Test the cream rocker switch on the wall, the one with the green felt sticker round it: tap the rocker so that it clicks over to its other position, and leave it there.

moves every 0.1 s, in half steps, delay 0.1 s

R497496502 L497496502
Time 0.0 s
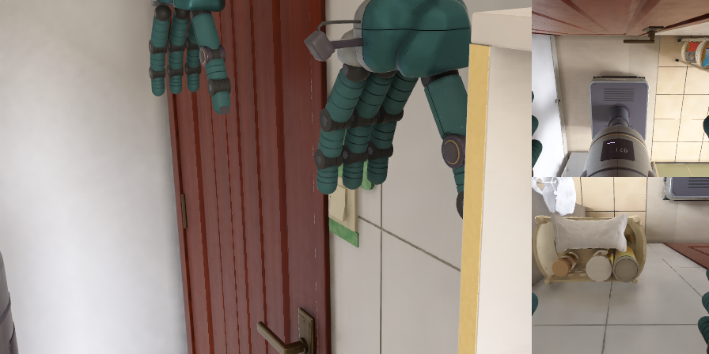C517 R538571442500600500456500590202t500381732i537616735m500616735r463616735e425479450 L464563583500600499545500411202t500620732i537383734m500383734r463383734e354466599

Rr500504499
Rr500517493
Rr500527487 L496498500
R496496500r500536478
hold
Rr500518487
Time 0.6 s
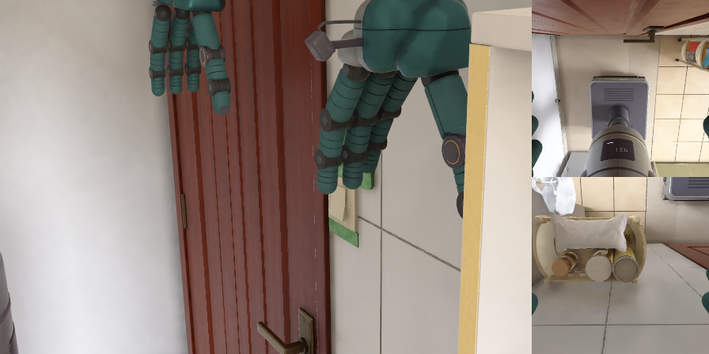C517 R538571442500600500456500590202t500381732i537616735m500616735r463644722e426480450 L464563583500600499545500411202t500620732i537383734m500383734r463383734e354466599

Rr500510492
Rr500506495
hold
R485504510501506497500
R469518522501514497500
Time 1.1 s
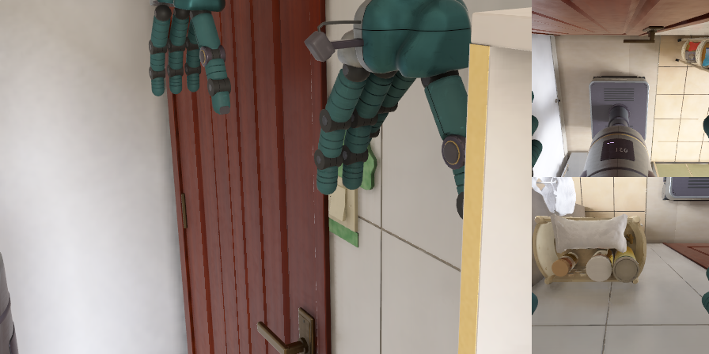C517 R538571442500600500456500590202t500381732i537616735m500616735r463664707e426480449 L464563583500600499545500411202t500620732i537383734m500383734r463383734e354466599

R449530535502522495500
R436540549503530494500
R429546558505532493500
R428548560507532492500
R429548562507532492500
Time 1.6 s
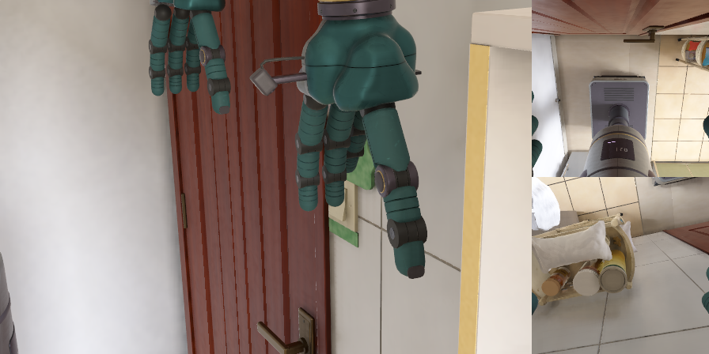C517 R525581452505600501478500598202t500381732i537616735m500616735r463664707e410472449 L464563583499600499545500411202t500620732i537383734m500383734r463383734e354467599

R432548563506532494500
R436548565506530494500
R438546569506528494500
R439546571507528496500
R441548574507528496500
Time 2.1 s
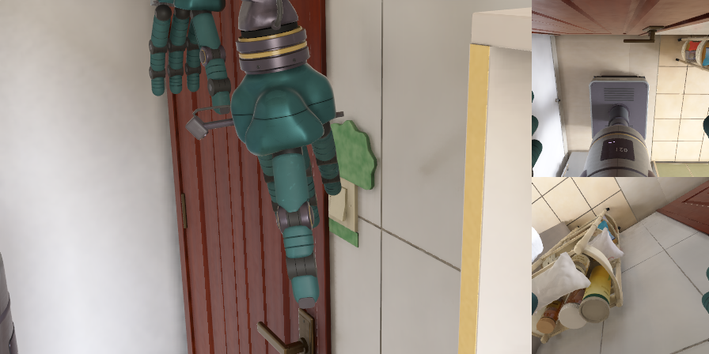C517 R508596470514599501510498599202t500381732i537616735m500616735r463664707e394468447 L464563583499600499545500411202t500620732i537383734m500383734r463383734e354467599

R445548574506530494500
R447548577506528494500
R451548580506526494500
R453548581506526494500
R460544577507524496500
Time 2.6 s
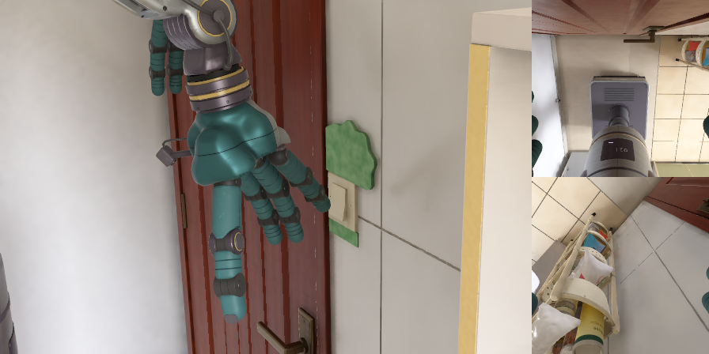C517 R494611491521598499539492592202t500381732i537616735m500616735r463664707e391467448 L464563583499600499545500411202t500620732i537383734m500383734r463383734e354467599

R468540570507520496500
R476530557505512497500
R486520540503506498500
R492508523503502501500
R495500507
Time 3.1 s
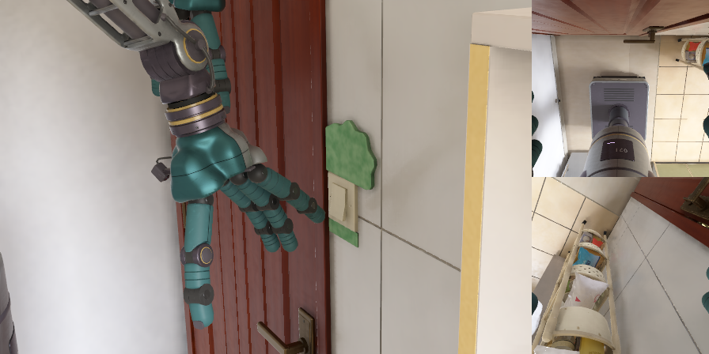C517 R488621507525597497555488583202t500381732i537616735m500616735r463664707e399468452 L464563583500600499545500411202t500620732i537383734m500383734r463383734e354467599

hold
R497496499
hold
hold
hold
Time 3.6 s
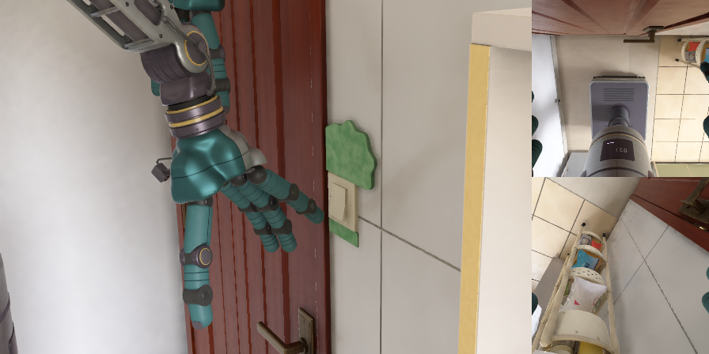C517 R487622508525597498554488583202t500381732i537616735m500616735r463664707e400468452 L464563583500600499545500411202t500620732i537383734m500383734r463383734e354467599

R497494502
hold
R496494500
hold
hold
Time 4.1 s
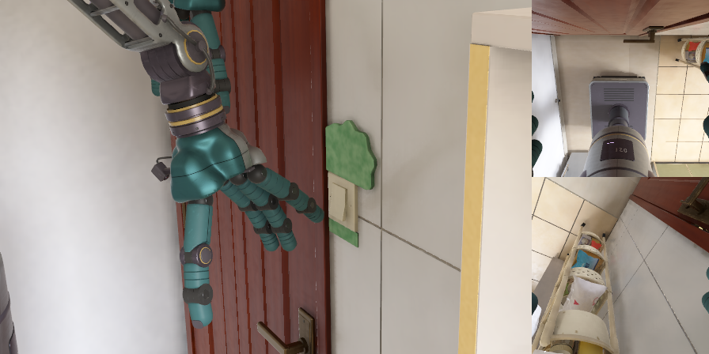C517 R487621508525597498554488583202t500381732i537616735m500616735r463664707e399468452 L464563583500600499545500411202t500620732i537383734m500383734r463383734e354467599

hold
R501496502
R506496503
R508496502
R506496503
R506496503
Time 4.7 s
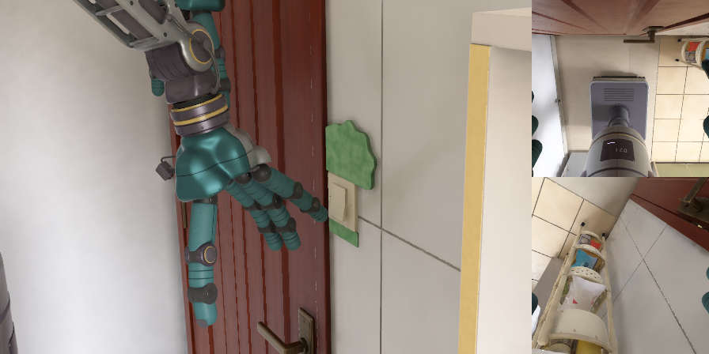C517 R489621509524597498554488583202t500381732i537616735m500616735r463664707e400468452 L464563583500600499545500411202t500620732i537383734m500383734r463383734e354467599

R506494503
R507496505
R507496505
R506496506
R506496506
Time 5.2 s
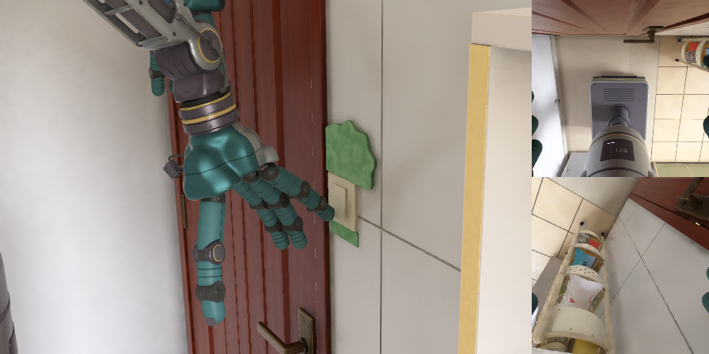C517 R492621510524597498554488583202t500381732i537616735m500616735r463664707e403469453 L464563583500600499545500411202t500620732i537383734m500383734r463383734e354467599

R506496506
R507496505
R496496500
hold
hold
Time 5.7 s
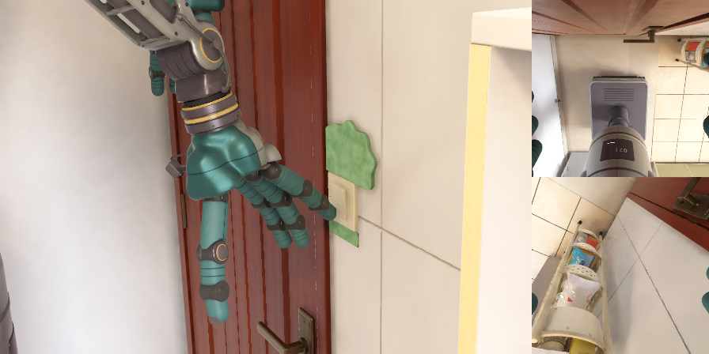C517 R493621510525597499554487583202t500381732i537616735m500616735r463663707e404469453 L464563583500600499545500411202t500620732i537383734m500383734r463383734e354467599

hold
hold
hold
R479494491
R457494480
R435488470
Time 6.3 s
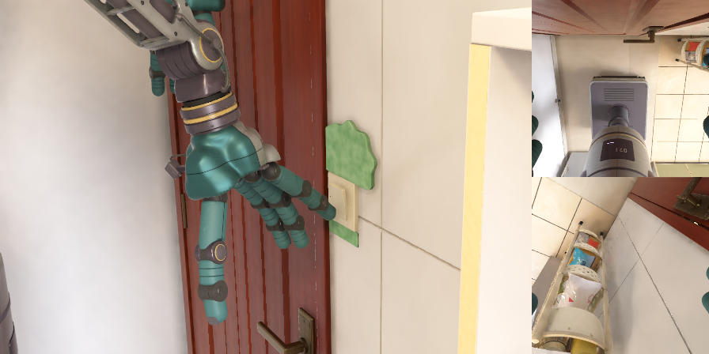C517 R492621509524597498554488583202t500381732i537616735m500616735r463664707e402468453 L464563583500600499545500411202t500620732i537383734m500383734r463383734e354467599

R423482465
R423478465
R430476468
R444478474
R461482483
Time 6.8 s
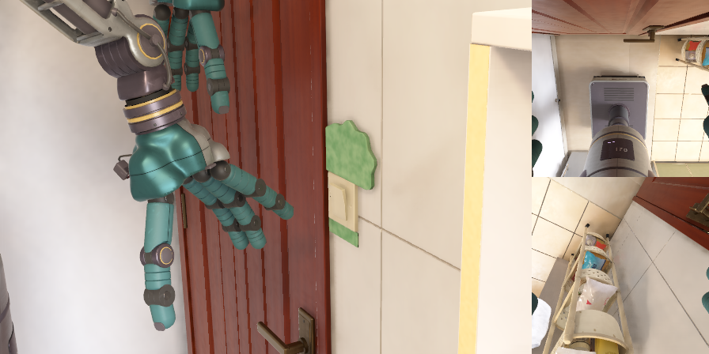C517 R473617500526596499554486583202t500381732i537616735m500616735r463664707e380466446 L464563583499600499545500411202t500620732i537383734m500383734r463383734e354467599

R479490491
hold
hold
hold
hold
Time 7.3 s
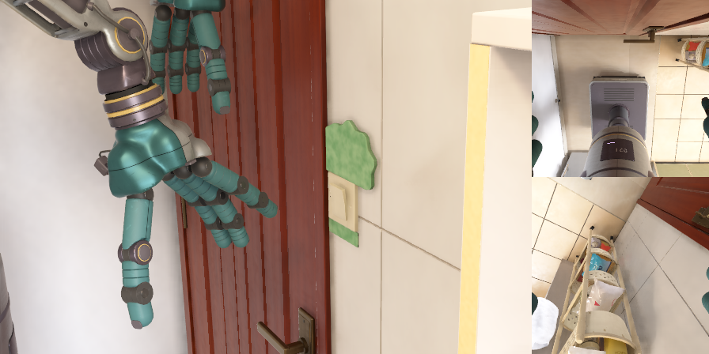C517 R468615498525597499554487583202t500381732i537616735m500616735r463664707e374466444 L464563583499600499545500411202t500620732i537383734m500383734r463383734e354467599

hold
hold
hold
hold
hold
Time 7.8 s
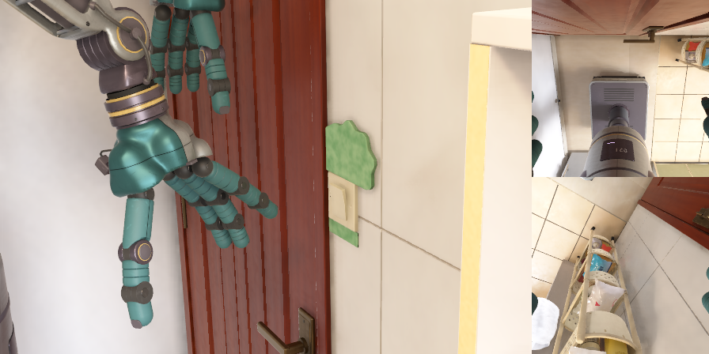C517 R468615498525597498554488583202t500381732i537616735m500616735r463664707e374466444 L464563583500600499545500411202t500620732i537383734m500383734r463383734e354467599

hold
hold
hold
hold
hold
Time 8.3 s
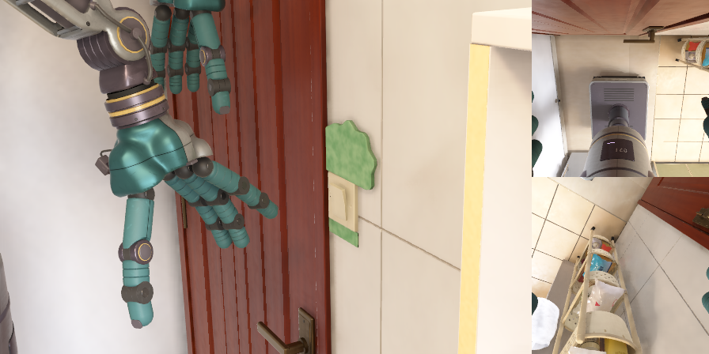C517 R468615498524597498554488583202t500381732i537616735m500616735r463664707e374466444 L464563583500600499545500411202t500620732i537383734m500383734r463383734e354467599

done
